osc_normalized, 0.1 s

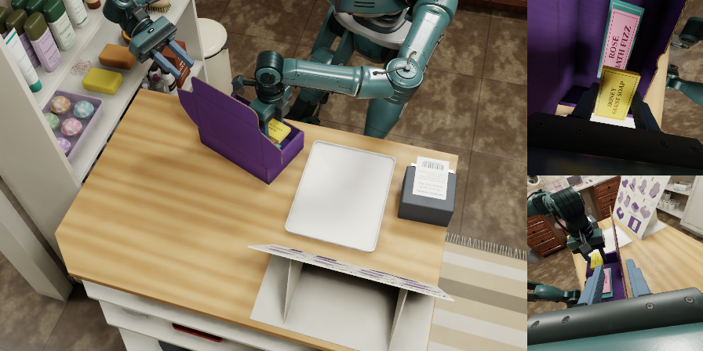R 626 -120 1091, -1 91 -42, 100 2 1, 35. L 532 68 920, 0 0 -100, -100 -3 0, 49. Base. Camera 1246 690 2051, -42 -39 -82, -63 77 -4

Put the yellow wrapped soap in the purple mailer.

[0.000, 0.000, 0.000, 0.000, 0.000, 0.000, 0.37, 0.013, -0.105, -0.009, 0.009, -0.006, -0.014, 0.24, 0.000, 0.000, 0.000]
